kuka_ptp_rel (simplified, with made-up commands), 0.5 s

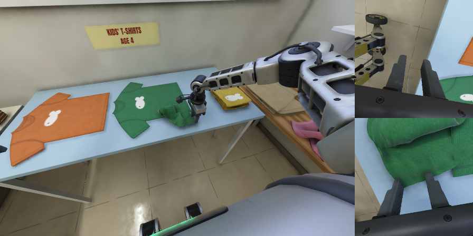R joints 89 38 -120 82 -86 60 -46, 491 -236 19, 0 0 -100, 100 -1 0, 36. L joints 112 83 -100 118 -78 96 -56, 347 349 242, 0 -8 -100, 100 -3 0, 25. Torso joints 431. Base. Head -17 49. Camera 115 -23 502, 63 -19 -75, -30 -96 0

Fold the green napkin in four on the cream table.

R: PTP_REL {A1 -0.98, A2 -0.44, A3 -0.04, A4 -0.95, A5 -0.20, A6 -0.68, A7 -0.27}
L: PTP_REL {A1 -0.01, A2 -0.06, A3 -0.01, A4 -0.04, A5 0.00, A6 -0.01, A7 0.01}
